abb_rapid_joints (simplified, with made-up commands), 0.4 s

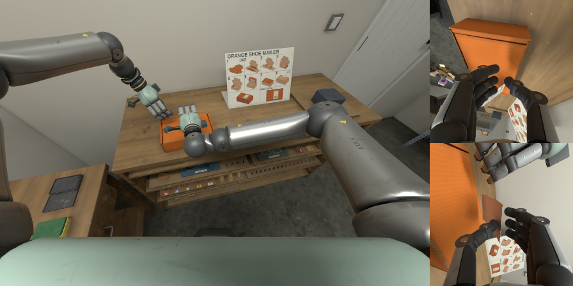R joints 80 15 -104 111 5 -82 94, 601 117 182, 93 25 -28, 27 9 96, 11, tips 0 -14 145, 23 14 146, 0 14 146, -23 14 147. L joints 110 37 -121 72 -60 42 -31, 642 228 144, -2 -42 -91, 96 25 -14, 9, tips 0 14 145, 23 -13 147, 0 -13 146, -23 -13 146. Torso joints 737. Base. Head 0 53. Camera 130 2 595, 60 0 -80, 0 -100 0
T_ROB_R: MoveAbsJ [80.0,14.5,-104.5,111.3,5.4,-81.7,93.5], v10, fine, tool0;
T_ROB_R: g_MoveTo 11.0;
T_ROB_R: Set_thumb [0.0,-14.3,145.0];
T_ROB_R: Set_index [23.0,14.4,146.3];
T_ROB_R: Set_middle [0.0,14.4,146.5];
T_ROB_R: Set_ring [-23.0,13.7,146.6];
T_ROB_L: MoveAbsJ [109.9,36.8,-121.2,72.0,-60.1,41.5,-31.4], v10, fine, tool0;
T_ROB_L: g_MoveTo 9.5;
T_ROB_L: Set_thumb [0.0,14.1,144.6];
T_ROB_L: Set_index [23.0,-12.7,146.6];
T_ROB_L: Set_middle [0.0,-13.1,146.5];
T_ROB_L: Set_ring [-23.0,-13.0,146.4];
Set_torso [736.5];
Set_base [0.0,0.0,0.0];
Set_head [0.1,52.7];

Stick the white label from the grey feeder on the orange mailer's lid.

T_ROB_R: MoveAbsJ [80.6,14.9,-107.2,109.1,3.4,-76.8,91.3], v80, fine, tool0;
T_ROB_R: g_MoveTo 11.8;
T_ROB_R: Set_thumb [0.0,-14.7,145.1];
T_ROB_R: Set_index [23.0,14.3,146.4];
T_ROB_R: Set_middle [0.0,15.0,146.5];
T_ROB_R: Set_ring [-23.0,13.2,145.9];
T_ROB_L: MoveAbsJ [109.7,35.2,-121.2,71.2,-60.5,41.3,-30.8], v20, fine, tool0;
T_ROB_L: g_MoveTo 9.7;
T_ROB_L: Set_thumb [0.0,14.5,144.8];
T_ROB_L: Set_index [23.0,-11.8,145.9];
T_ROB_L: Set_middle [0.0,-13.0,146.5];
T_ROB_L: Set_ring [-23.0,-12.9,146.5];
Set_base [-0.1,-0.2,0.0];
